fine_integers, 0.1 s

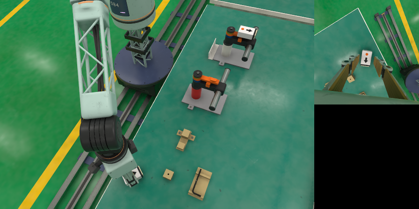R 957 527 65, 0 0 -100, -59 -81 0, 62. Camera 1100 797 922, -44 -30 -85, -43 90 -9
95671,52725,6472,-29855,9776,42,6165

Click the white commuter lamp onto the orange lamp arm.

95699,52822,4172,-29851,9786,28,6165
